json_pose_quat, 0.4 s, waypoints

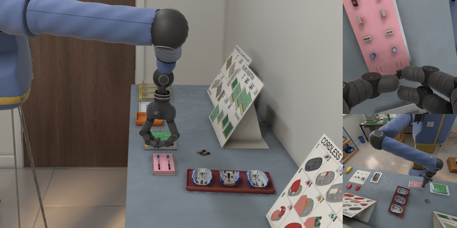R 635 -62 828, -4 1 -100, -90 43 4, 0, tips 0 -12 158, 15 12 161, -15 8 159. Base. Camera 327 -2058 1554, 17 94 -29, 99 -17 2
{"arm": {"position": [0.635, -0.062, 0.828], "rotation": [0.016, 0.533, -0.846, -0.015], "gripper": 0.000, "thumb": [0.000, -0.012, 0.158], "index": [0.015, 0.012, 0.161], "middle": [-0.015, 0.008, 0.159]}, "base": [0.000, 0.000, 0.000]}

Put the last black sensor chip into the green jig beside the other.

{"arm": {"position": [0.649, 0.012, 0.848], "rotation": [0.011, 0.288, -0.958, -0.014], "thumb": [0.000, -0.009, 0.157], "index": [0.015, 0.006, 0.158]}}
